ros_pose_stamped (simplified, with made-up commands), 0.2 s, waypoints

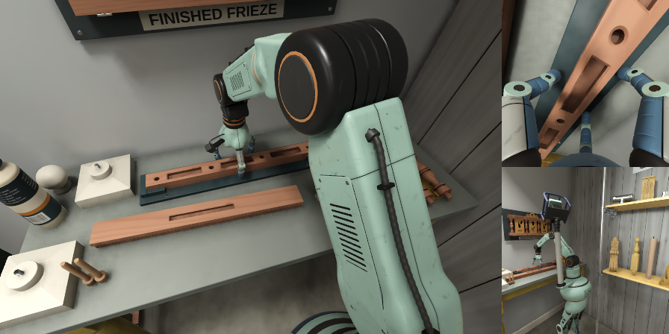R 540 85 10, -2 1 -100, 100 -1 -2, 97, tips 0 -50 147, 51 31 147, -51 31 147. Base. Head -17 49. Camera 44 188 560, 63 -19 -75, -29 -96 0
pose: {position: {x: 0.5397, y: 0.0854, z: 0.0104}, orientation: {x: -0.712, y: -0.703, z: 0.004, w: 0.009}}
gripper: {position: 0.0975}
thumb: {thumb_x: 0.0000, thumb_y: -0.0499, thumb_z: 0.1471}
index: {index_x: 0.0514, index_y: 0.0313, index_z: 0.1467}
middle: {middle_x: -0.0514, middle_y: 0.0312, middle_z: 0.1467}
base: {forward: 0.0000, left: 0.0000, turn_left: 0.000}
head: {pan: -0.290, tilt: 0.853}

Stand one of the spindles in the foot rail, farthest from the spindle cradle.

pose: {position: {x: 0.5405, y: 0.0851, z: 0.0217}, orientation: {x: -0.712, y: -0.703, z: 0.004, w: 0.008}}
gripper: {position: 0.0903}
thumb: {thumb_x: 0.0000, thumb_y: -0.0506, thumb_z: 0.1466}
index: {index_x: 0.0457, index_y: 0.0267, index_z: 0.1467}
middle: {middle_x: -0.0457, middle_y: 0.0266, middle_z: 0.1467}
base: {forward: 0.0001, left: 0.0000, turn_left: 0.000}
